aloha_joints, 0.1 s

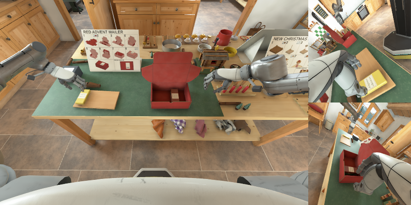R joints 92 88 -128 115 0 15 74, 542 -293 965, 9 15 -99, 50 85 17, 30, tips 15 28 134, 25 74 136, 6 74 136, -12 75 132. L joints 49 65 -47 64 117 -82 -93, 629 484 871, 5 -1 -100, 6 100 0, 66, tips 12 -10 134, 25 -92 135, 6 -92 135, -11 -92 131. Torso joints 740. Base. Head 0 54. Camera 128 0 1428, 58 0 -82, 0 -100 0
[0.847, 1.132, -0.826, 1.118, 2.037, -1.427, -1.629, 0.63, 0.012, -0.010, 0.134, 0.025, -0.092, 0.135, 0.006, -0.092, 0.135, -0.011, -0.092, 0.131, 1.599, 1.531, -2.239, 2.008, 0.007, 0.253, 1.291, 0.29, 0.015, 0.028, 0.134, 0.025, 0.074, 0.136, 0.006, 0.074, 0.136, -0.012, 0.075, 0.132, 0.740, 0.000, 0.000, 0.000, 0.000, 0.949]

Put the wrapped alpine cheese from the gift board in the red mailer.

[0.843, 1.126, -0.828, 1.113, 2.031, -1.423, -1.633, 0.63, 0.012, -0.011, 0.134, 0.025, -0.092, 0.135, 0.006, -0.091, 0.135, -0.011, -0.092, 0.131, 1.600, 1.531, -2.240, 2.008, 0.007, 0.254, 1.292, 0.29, 0.014, 0.027, 0.133, 0.025, 0.074, 0.136, 0.006, 0.075, 0.136, -0.012, 0.075, 0.132, 0.739, 0.000, 0.000, 0.000, 0.000, 0.949]
